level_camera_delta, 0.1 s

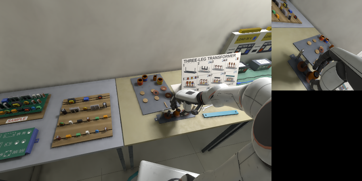R 266 643 435, 0 100 0, -52 0 86, 35, tips 22 38 177, 34 94 178, 9 94 178, -14 58 90, -31 56 80. Base. Camera 711, 0 73 68, 100 0 0

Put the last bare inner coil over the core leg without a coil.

R500500500500500500499t500500500i500500500m500501500r500499503l501500502
